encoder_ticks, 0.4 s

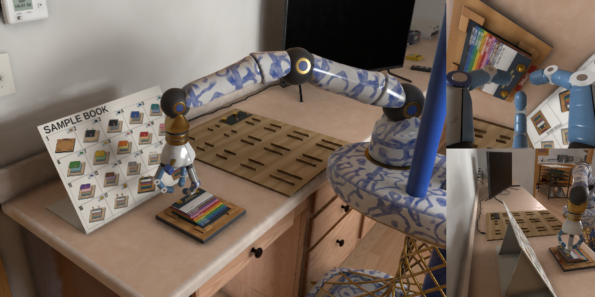R joints -46 64 20 46 -19 73 60, 441 508 841, 0 0 -100, 100 2 0, 29, tips 0 -22 133, 19 11 133, -19 11 133. Torso joints 478. Base. Camera -312 1235 1492, 57 -69 -45, -77 -64 1
1527,2774,2272,2569,1835,2875,2727,29,0,-22,133,19,11,133,-19,11,133,478,0,0,2048

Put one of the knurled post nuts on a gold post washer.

1634,2638,2287,2849,1808,2737,2724,32,0,-24,133,20,12,133,-20,12,133,478,0,0,2048
